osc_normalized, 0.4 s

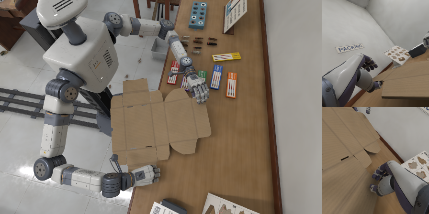R 535 -372 822, 19 15 -97, 74 62 24, 19, tips 15 30 124, 21 63 125, 4 64 125, -12 64 122, -27 66 109. L 633 27 921, 52 -65 -55, -35 43 -83, 43, tips 15 -19 124, 21 -77 125, 4 -78 125, -12 -79 122, -27 -81 109. Base. Camera 624 -395 1676, -18 38 -90, 93 37 -3

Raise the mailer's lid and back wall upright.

[0.000, 0.000, 0.000, 0.000, 0.000, 0.000, 0.37, 0.000, 0.000, 0.000, 0.000, 0.000, 0.000, 0.000, 0.000, 0.000, 0.000, 0.000, 0.000, 0.000, 0.000, 0.000, -0.009, 0.044, -0.160, 0.023, 0.022, 0.088, -0.12, -0.001, 0.027, 0.002, 0.000, 0.000, 0.000, 0.000, 0.000, 0.000, 0.000, 0.000, 0.000, 0.000, 0.000, 0.000, 0.000, 0.000, 0.000]
